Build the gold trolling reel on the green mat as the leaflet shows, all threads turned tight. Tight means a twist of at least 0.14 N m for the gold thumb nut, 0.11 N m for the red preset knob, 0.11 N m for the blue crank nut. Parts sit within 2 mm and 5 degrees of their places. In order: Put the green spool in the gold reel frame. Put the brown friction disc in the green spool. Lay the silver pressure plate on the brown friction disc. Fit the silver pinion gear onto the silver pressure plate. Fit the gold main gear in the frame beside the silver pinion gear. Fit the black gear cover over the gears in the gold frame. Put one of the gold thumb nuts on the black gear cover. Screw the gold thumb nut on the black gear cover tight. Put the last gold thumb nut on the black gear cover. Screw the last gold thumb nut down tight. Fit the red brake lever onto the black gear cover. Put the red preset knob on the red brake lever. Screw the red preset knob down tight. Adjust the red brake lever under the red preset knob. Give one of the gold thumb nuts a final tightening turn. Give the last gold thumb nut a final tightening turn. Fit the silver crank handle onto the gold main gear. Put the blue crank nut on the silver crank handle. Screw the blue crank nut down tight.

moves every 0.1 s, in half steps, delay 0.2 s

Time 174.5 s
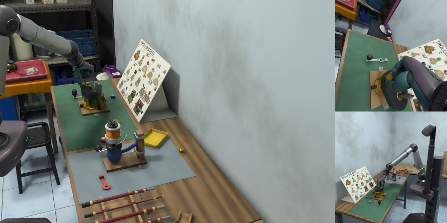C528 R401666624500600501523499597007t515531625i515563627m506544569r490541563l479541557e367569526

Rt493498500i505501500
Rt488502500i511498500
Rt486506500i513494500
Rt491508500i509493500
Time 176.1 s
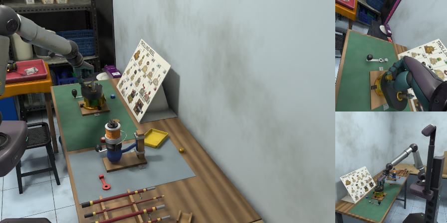C528 R400666624500600501523499597005t510533624i520561627m506544569r490541563l479541557e367569526

Rt504499500i499501500
Rt502496500i499504500
Rt501495500
Rt496497500i503502500
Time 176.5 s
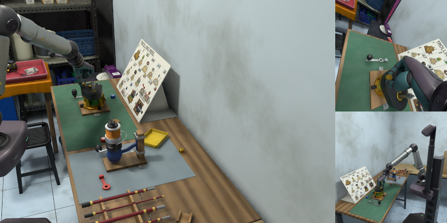C528 R401666624500600501523499597008t516531624i516563627m506544569r490541563l479541557e367569526

Rt490500500i509499500
Rt486505500i513495500
Rt488507500i511494500
Rt496508499i504492499
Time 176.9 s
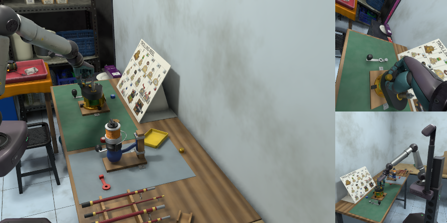C528 R401666624500600501523499597012t510528625i521565627m506544569r490541563l479541557e367569526

Rt504511499i497490498
Rt509513498i493487496
Rt510508499i494490497
Rt510507499
